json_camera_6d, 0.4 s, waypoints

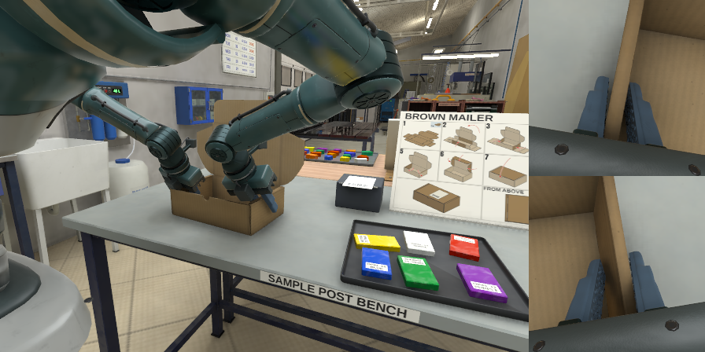R 7 75 724, 42 67 61, 86 -8 -51, 25. L -200 60 848, 16 66 73, 85 28 -44, 18. Base. Camera 1157, 0 -97 -25
{"right": {"position": [0.007, 0.075, 0.724], "rotation": [0.296, -0.738, 0.607, 0.856, -0.077, -0.510], "gripper": 0.025}, "left": {"position": [-0.200, 0.060, 0.848], "rotation": [0.498, -0.695, 0.518, 0.851, 0.279, -0.444], "gripper": 0.018}, "base": [0.000, 0.000, 0.000]}

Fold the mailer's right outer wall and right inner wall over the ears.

{"right": {"position": [0.018, 0.098, 0.727], "rotation": [0.295, -0.726, 0.621, 0.840, -0.112, -0.530], "gripper": 0.022}, "left": {"position": [-0.206, 0.070, 0.853], "rotation": [0.501, -0.704, 0.504, 0.853, 0.301, -0.426], "gripper": 0.014}, "base": [0.000, 0.000, 0.000]}
